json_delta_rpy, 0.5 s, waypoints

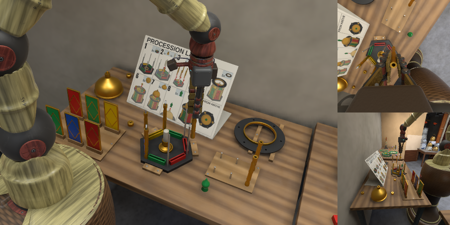R 475 -189 268, 1 0 -100, -77 -64 0, 13. Base. Camera -234 -559 929, 64 42 -65, 58 -81 4

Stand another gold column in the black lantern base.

{"arm": {"position": {"x": -51.2, "y": 60.9, "z": 29.7}, "rotation": {"roll": 0.4, "pitch": 0.5, "yaw": 0.0}, "grip": 0.06}, "base": {"forward": 0.0, "left": 0.1, "turn_left": 0.0}}
